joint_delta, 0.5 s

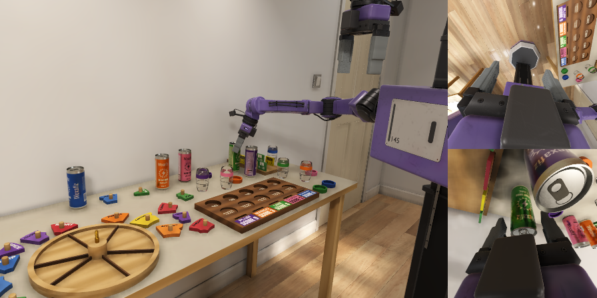R joints 136 102 45 93 -82 -83 -136, 459 -626 114, 34 -15 -93, 41 91 0, 75. L joints 151 27 67 86 96 129 -172, 412 101 476, 0 0 -100, 0 -100 0, 94. Torso joints 678. Base. Camera 872 734 466, -24 -94 -25, -97 24 4

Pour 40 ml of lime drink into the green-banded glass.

R483439426444502618465500 B500500500
